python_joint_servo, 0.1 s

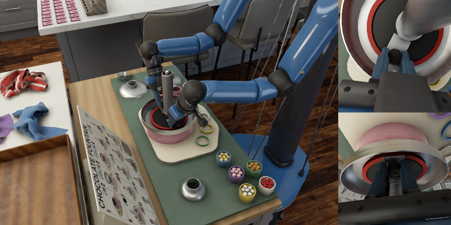R joints -6 23 75 28 -98 -87, 562 -62 116, -6 46 -89, -99 -12 0, 24. L joints -7 16 86 25 -90 -63, 560 64 115, 13 -44 -89, -95 -30 0, 24. Torso joints 687. Base. Camera 846 813 835, -25 -72 -64, -93 36 -3
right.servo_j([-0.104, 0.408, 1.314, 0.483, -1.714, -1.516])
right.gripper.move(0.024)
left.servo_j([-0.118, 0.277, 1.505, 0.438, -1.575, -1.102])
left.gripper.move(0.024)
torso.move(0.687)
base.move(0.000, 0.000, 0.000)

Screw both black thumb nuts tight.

right.servo_j([-0.126, 0.269, 1.517, 0.426, -1.562, -1.068])
right.gripper.move(0.000)
left.servo_j([-0.103, 0.419, 1.294, 0.483, -1.724, -1.551])
left.gripper.move(0.000)
